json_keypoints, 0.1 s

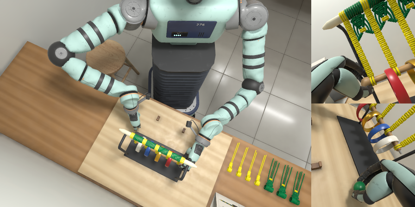R 421 -220 861, -17 3 -98, 98 8 -17, 19, tips 13 22 104, 18 53 105, 3 55 105. L 618 -23 937, 43 -53 -73, -81 12 -57, 17, tips 13 -24 104, 18 -54 105, 3 -54 105. Base. Camera 659 -131 1895, -30 -1 -95, -1 100 0
{"right": {"points": [441.8, -223.8, 979.4, 402.0, -221.9, 864.6, 440.2, -219.0, 858.0], "thumb": [12.7, 22.5, 104.4], "index": [18.1, 53.1, 105.2], "middle": [3.1, 54.9, 105.0]}, "left": {"points": [566.1, 41.0, 1024.1, 602.5, -20.8, 926.1, 632.8, -25.4, 947.4], "thumb": [12.9, -24.1, 104.2], "index": [18.4, -53.8, 104.6], "middle": [3.4, -54.2, 104.8]}, "base": [0.0, 0.0, 0.000]}

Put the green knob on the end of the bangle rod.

{"right": {"points": [446.7, -246.9, 998.7, 415.7, -227.3, 883.8, 439.0, -226.5, 880.1], "thumb": [13.6, 29.8, 102.9], "index": [17.3, 49.0, 104.4], "middle": [3.3, 52.9, 104.5]}, "left": {"points": [565.7, 40.7, 1024.8, 608.1, -22.0, 931.0, 626.5, -24.8, 943.9], "thumb": [15.6, -41.1, 98.5], "index": [17.5, -43.0, 100.9], "middle": [3.8, -49.4, 103.0]}, "base": [0.2, -0.1, 0.000]}
